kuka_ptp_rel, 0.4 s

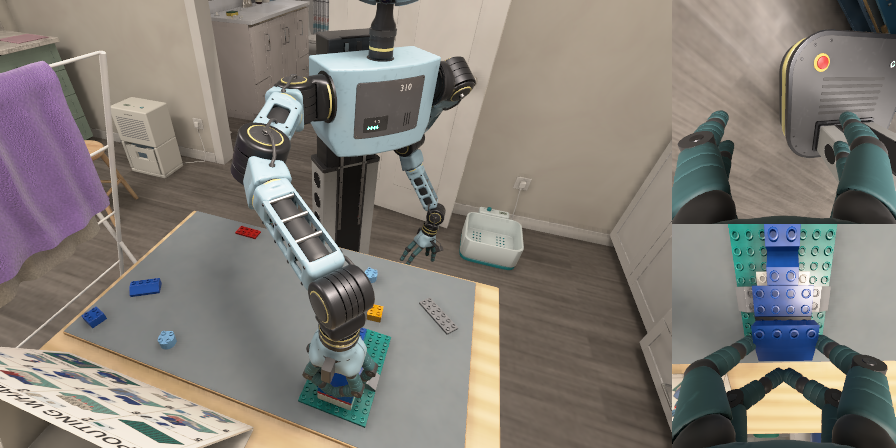R joints 93 39 -110 49 -76 77 144, 600 -371 908, 0 0 -100, 71 70 0, 56, tips 19 -35 130, 19 38 131, -19 5 123, -19 -6 124. L joints -35 -7 24 69 -154 42 -134, 59 268 469, 0 -18 -98, 0 -98 18, 112, tips 19 66 131, 19 -66 131, -19 -66 131, -19 66 131. Torso joints 700. Base. Camera 876 -520 1499, -70 35 -62, 43 90 3

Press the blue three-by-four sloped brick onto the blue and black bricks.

R: PTP_REL {A1 0.21, A2 0.83, A3 -0.16, A4 1.66, A5 -0.26, A6 -0.31, A7 0.79}
R: GRIP(41.8)
